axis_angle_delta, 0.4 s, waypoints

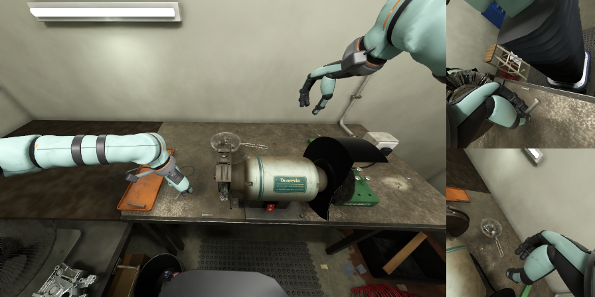R 457 -205 374, 0 0 -100, 96 30 0, 28, tips 13 19 104, 18 60 106, 3 59 105. L 374 154 96, 26 13 -96, 43 87 23, 3, tips 12 -31 104, 18 -46 106, 4 -47 106. Base. Head 2 40. Camera 103 4 551, 73 2 -68, 3 -100 0

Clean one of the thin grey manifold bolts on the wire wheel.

right position: 0.0 0.0 -0.1; gripper: 2.8; thumb: 0.0 0.0 0.0; index: 0.0 0.0 0.0; middle: 0.0 0.0 0.0
left position: -1.8 -2.5 0.2; rotation: 0.35 -0.40 -0.85 23.6; gripper: 0.0; thumb: 0.2 -1.4 -0.5; index: -0.1 0.9 -0.3; middle: 0.0 0.5 -0.3
base: 0.0 0.0 0.0
